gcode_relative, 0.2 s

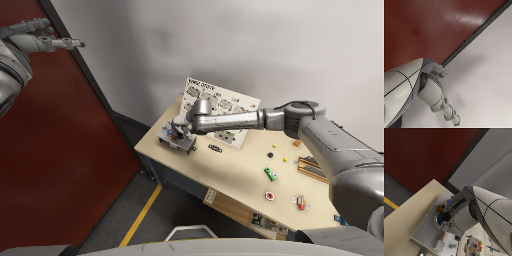R 611 32 125, -1 -1 -100, 45 89 -1, 18, tips 16 33 134, 26 69 135, 6 67 135, -11 45 62. L 552 290 634, 82 -56 -10, -56 -82 -7, 104, tips 9 10 133, 25 -112 135, 6 -113 135, -11 -113 131. Base. Camera 132 -2 781, 62 -3 -78, -5 -100 0

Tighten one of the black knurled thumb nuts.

T1 G91 G1 X0.2 Y-0.1 Z0.6 A0.1 B-0.2 C-20.9 S3.4
T2 G91 G1 X-0.1 Y-0.3 Z0.1
